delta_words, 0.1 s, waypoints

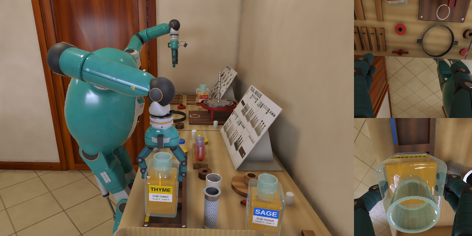R -38 380 601, 1 100 0, 100 -1 -4, 81, tips 0 -51 146, 12 47 147, -12 47 147. L -16 215 1661, 0 100 0, -4 0 -100, 126, tips 0 75 145, 12 -74 147, -12 -74 147. Base. Camera 544, 0 34 94, 100 0 0

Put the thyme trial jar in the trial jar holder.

R right 11 down 28 near 3 tipaway 0 close 15t500536494i500469495m500470495 L away 1 tipright 1 B500501500
